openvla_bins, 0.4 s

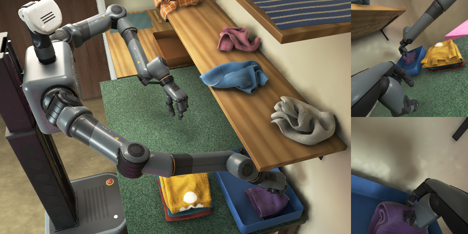R 365 265 1178, 24 65 72, 97 -10 -23, 0, tips 15 33 123, 24 55 124, 6 45 63, -14 42 56. L 8 -11 1383, 10 88 46, -72 -26 64, 17, tips 17 -23 123, 26 -70 125, 6 -44 75, -13 -40 67. Base. Camera 1070, -2 -73 -68

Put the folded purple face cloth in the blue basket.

133 129 132 128 128 128 0 128 128 128 128 128 128 128 128 128 128 128 128 128 128 128 128 128 128 46 128 128 128 128 128 128 128 128 128 128 128 128 128 128 128
